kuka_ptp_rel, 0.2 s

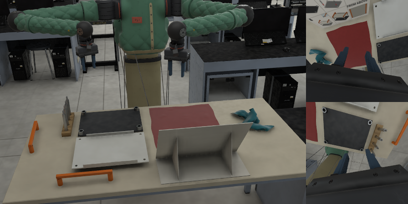R joints 89 73 -88 132 90 -91 32, 562 -346 369, 0 0 -100, 45 -89 0, 49. L joints 94 33 -90 92 93 -91 32, 843 93 413, 1 0 -100, -46 -89 0, 49. Torso joints 829. Base. Camera 2310 -168 1029, -88 9 -46, 11 99 -2

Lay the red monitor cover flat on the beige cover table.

R: PTP_REL {A1 -1.99, A2 -4.87, A3 -0.84, A4 -0.89, A5 -2.30, A6 1.02, A7 -3.91}
L: PTP_REL {A1 -1.93, A2 3.79, A3 -0.54, A4 3.94, A5 -1.74, A6 1.20, A7 -7.70}
